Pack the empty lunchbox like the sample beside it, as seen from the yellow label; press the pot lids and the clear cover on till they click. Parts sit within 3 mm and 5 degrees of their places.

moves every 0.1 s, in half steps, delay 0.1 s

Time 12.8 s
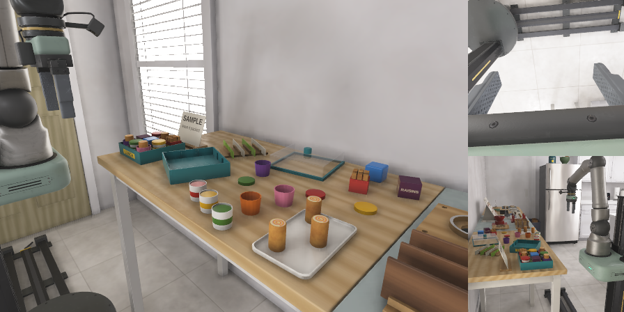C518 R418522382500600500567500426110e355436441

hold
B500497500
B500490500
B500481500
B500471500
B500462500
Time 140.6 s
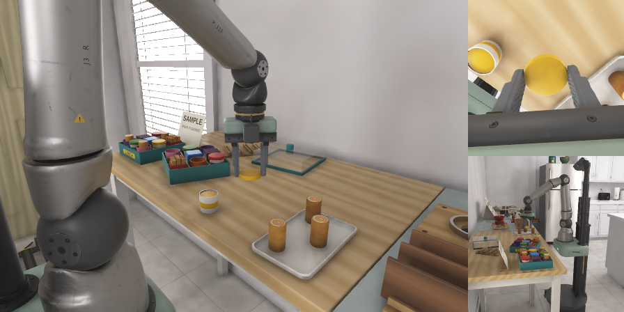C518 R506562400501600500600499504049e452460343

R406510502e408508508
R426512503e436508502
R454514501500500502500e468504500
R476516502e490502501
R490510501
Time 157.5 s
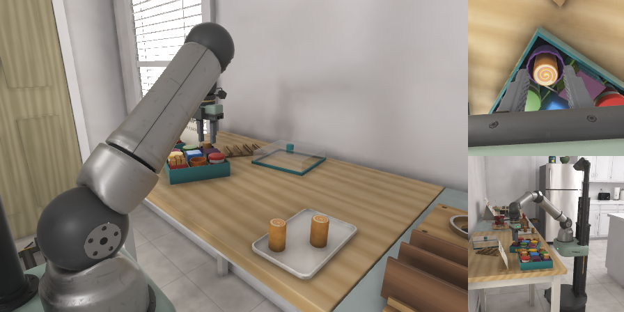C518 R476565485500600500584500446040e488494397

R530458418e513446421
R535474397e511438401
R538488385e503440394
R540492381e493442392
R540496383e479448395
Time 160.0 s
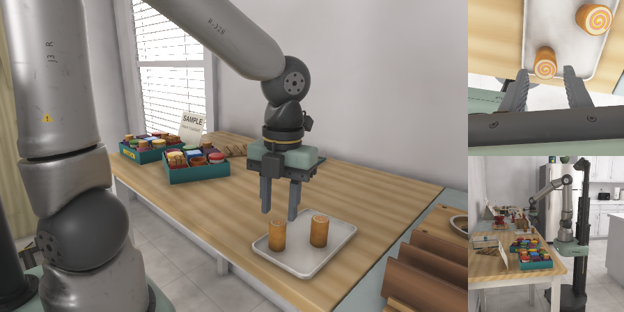C518 R520566362500600500584500446040e445460344

R500512500
R498524500
R498524500
R498520500
R500518500
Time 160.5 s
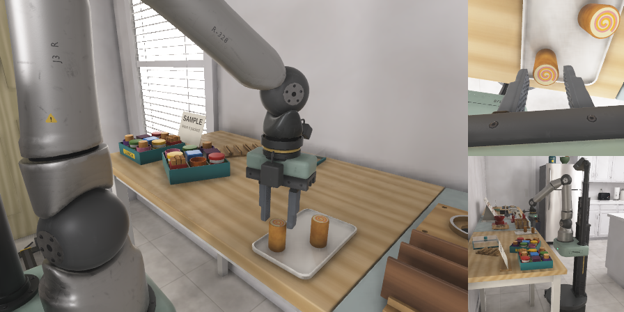C518 R520570362500600500584500446040e447460343

R500516500
hold
R500502500
hold
hold
R500500500500500500497
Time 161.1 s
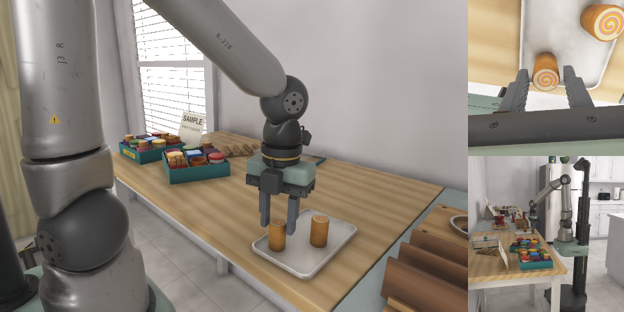C518 R520573362500600500584500446040e450460342

hold
R500500500500500500497
hold
R500500500500500500497
hold
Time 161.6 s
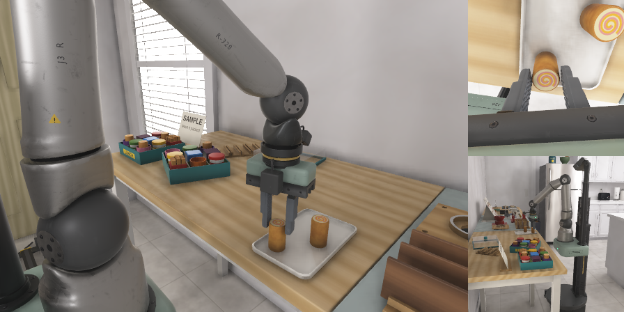C518 R520573362500600500584500446034e450460342

R500500500500500500497
hold
hold
hold
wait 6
R498480502
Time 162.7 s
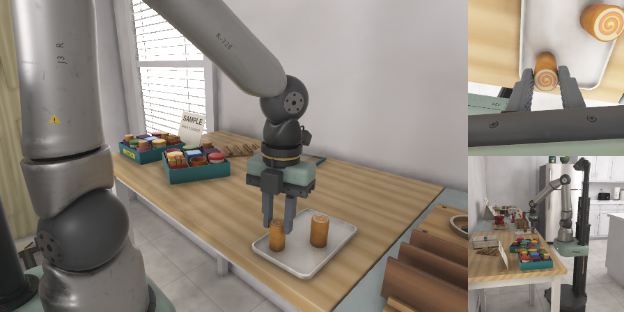C518 R520573362500600500584500446029e450460342

R495458508
R478446536e440504532
R460444565
R446450588
R439460598
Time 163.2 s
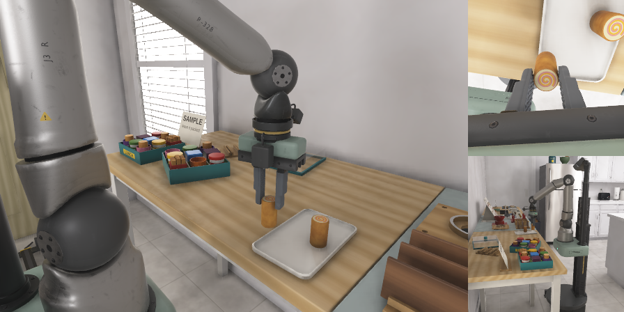C518 R515562370500600500584500446029e437461348

R435470605e451510515
R435476605e463508515
R435480607e477506510
R433484607
R433486607
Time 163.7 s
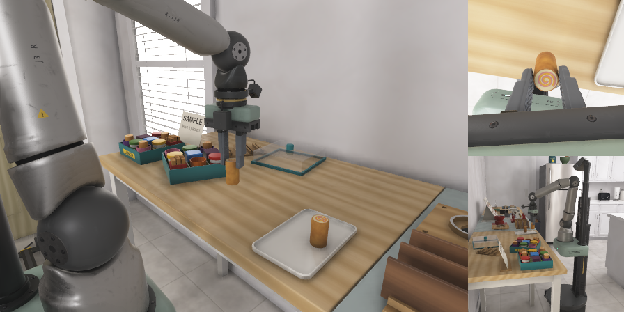C518 R497553398500600500584500446029e425464352

R435488609e511500513
R435490609e508504530
R433490609e495510544
R433492609502502500500
R435496609
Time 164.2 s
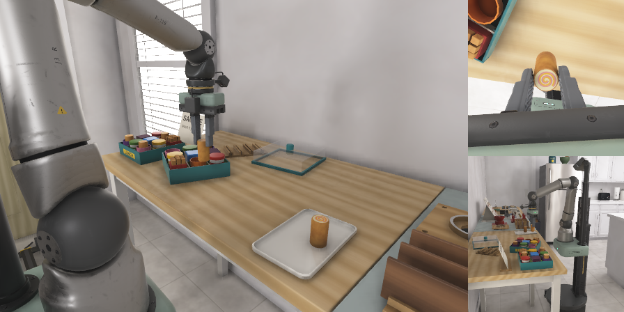C518 R478550428500600499584500446029e425465359

R435498609
R433498609
R433502609
R437504605
R444508592
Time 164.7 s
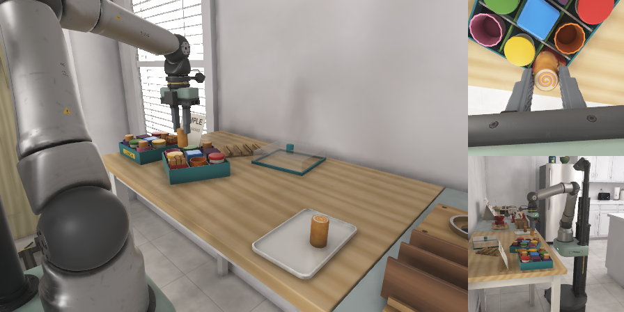C518 R459550457500600499584499446029e415477380

R455512575
R469514552
R484514531
R493508513
hold
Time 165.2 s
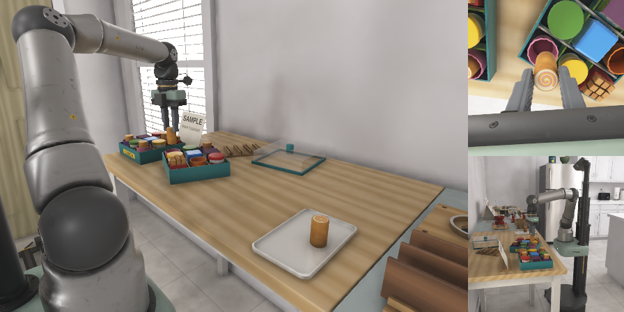C518 R448553475500600500584500446029e411487393

hold
hold
R500520502
R500544502
R500558502
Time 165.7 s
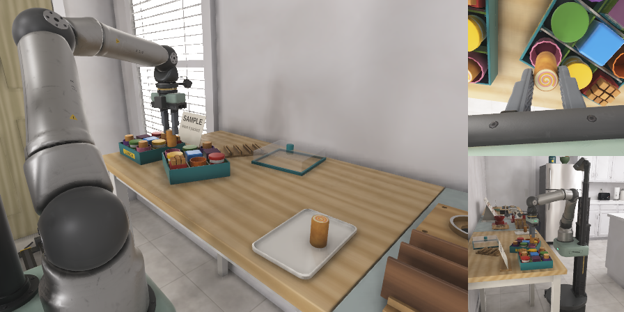C518 R448557476500600500584500446029e411488394

R500556500e497510510
R500546500
R500530498
R500514500
hold
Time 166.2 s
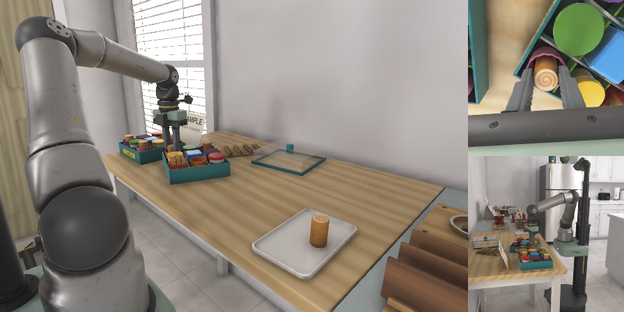C518 R448569476500600500584500446029e409491396

hold
hold
R500500500500500500511
hold
hold
hold
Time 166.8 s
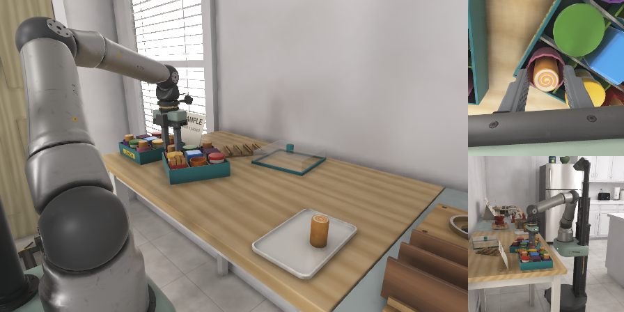C518 R448569476500600500584500446040e409491396

R500490500
R500470500
R511454485
R531448462
R550456438
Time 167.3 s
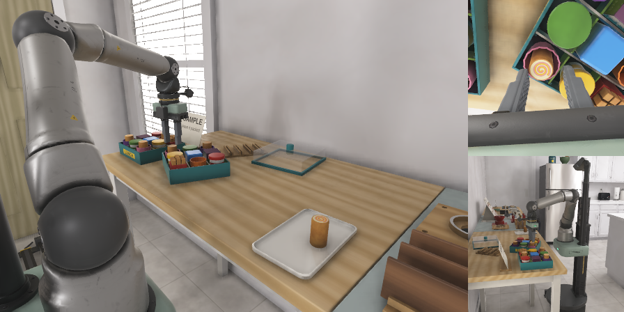C518 R450562474500600500584500446040e410488394

R567472419
R576486407
R580494402e538452443
R580496404
R580496404
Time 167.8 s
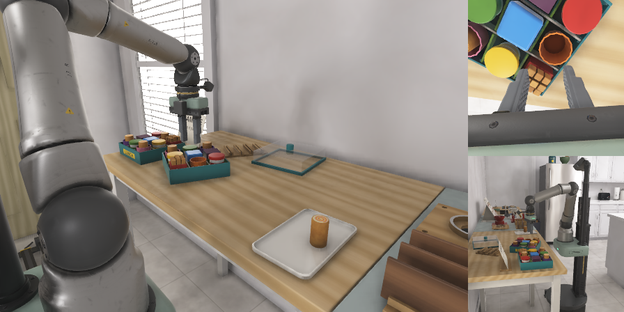C518 R470556450500600501584501446040e417475380

R578498404
R578500404
R578502404
R580502404
R580502404
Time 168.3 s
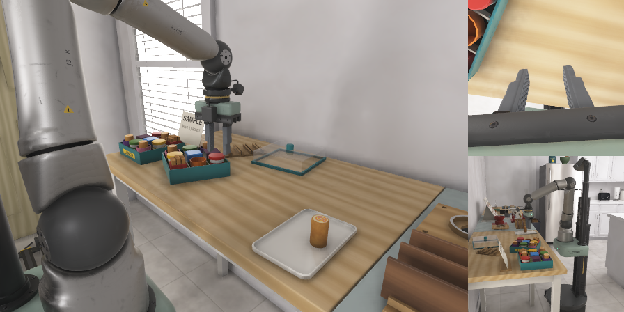C518 R492556423500600501584501446040e429466365

R580504404
R578506406
R578506406
R568506415e544492469
R556506434e538494473
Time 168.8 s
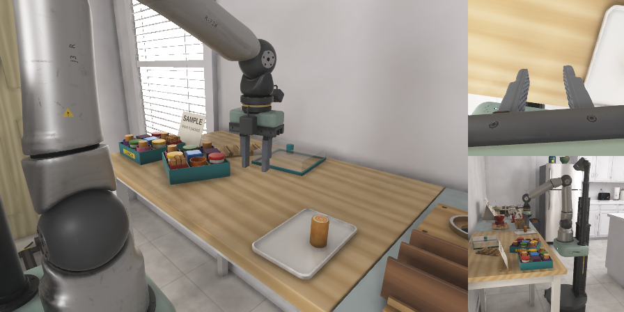C518 R514557396500600501584501446040e443462353

R544506447e536496469
R541504449e554498436
R552508438500498500500e576502403
R569516421
R569520419
